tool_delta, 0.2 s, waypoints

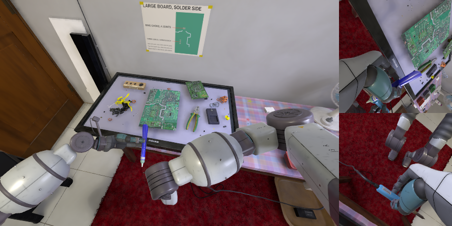R 16 679 145, 12 76 64, -6 65 -75, 13, tips 19 42 153, 31 74 154, 6 76 155. L -135 605 302, 100 1 -2, 0 -94 -35, 19, tips 22 -39 153, 30 -80 155, 6 -78 154. Base. Head 0 52. Camera 1323, 0 78 62, 100 0 0

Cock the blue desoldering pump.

R450578535500499498487t502529489i499481493m501490496 L446467531498497469485t501487496i500508498m500505498 B500500500
